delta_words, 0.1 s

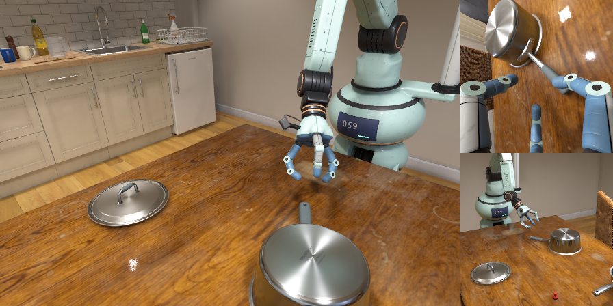R 186 371 598, -12 71 -70, 5 71 71, 61, tips 0 -42 144, 32 19 139, -32 18 139. Camera 480, -2 45 89, 100 3 0

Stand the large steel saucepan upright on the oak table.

R left 11 down 30 near 13 tipaway 1 cw 5 tipright 3 close 11t500503501i496498498m504497498
